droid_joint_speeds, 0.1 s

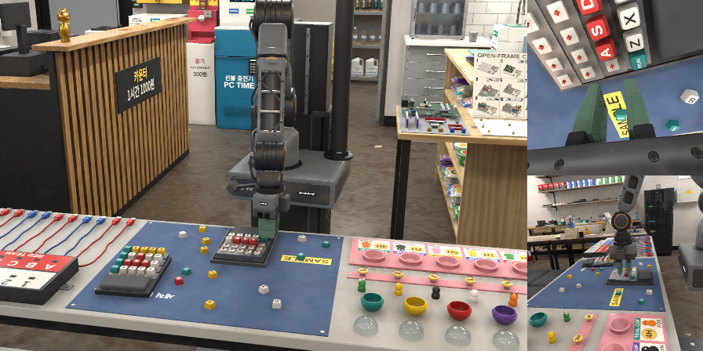R joints -13 29 130 -1 21 104, 391 74 62, 0 0 -100, -100 1 0, 21. Torso joints 462. Base. Camera 1699 435 651, -91 -26 -31, -28 96 0

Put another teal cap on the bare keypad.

[-0.64, -0.03, 0.10, -0.07, -0.06, 1.39, 0.74, 0.001, 0.000, 0.000, 0.00]
